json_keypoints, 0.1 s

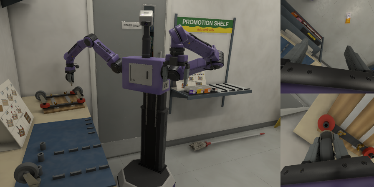R 145 -743 165, 0 0 -100, 95 30 0, 35. L 437 391 357, 0 0 -100, 0 100 0, 94. Base. Camera 1308 736 550, -82 -51 -27, -53 85 2
{"right": {"points": [145.5, -743.5, 285.1, 119.2, -751.6, 165.1, 171.6, -735.3, 165.1]}, "left": {"points": [437.0, 390.8, 476.8, 437.0, 447.9, 356.8, 437.0, 333.9, 356.8]}, "base": [0.0, 0.0, 0.000]}

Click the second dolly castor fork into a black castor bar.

{"right": {"points": [144.8, -740.6, 283.1, 135.2, -743.6, 163.1, 154.3, -737.7, 163.1]}, "left": {"points": [437.1, 391.5, 476.5, 437.1, 448.5, 356.5, 437.1, 334.5, 356.5]}}
